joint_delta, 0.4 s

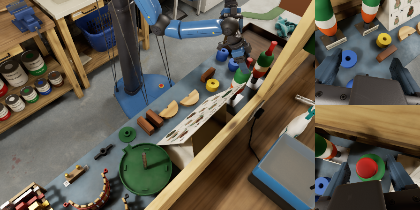R joints -10 23 86 -1 -73 1, 693 -110 257, 59 9 -81, 16 -99 0, 72. L joints 9 2 105 46 -82 -62, 535 122 240, 42 -66 -62, -84 -54 0, 94. Torso joints 821. Base. Camera 712 -979 1013, -29 49 -82, 86 51 0

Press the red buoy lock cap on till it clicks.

R499434632500434500522 B500500500
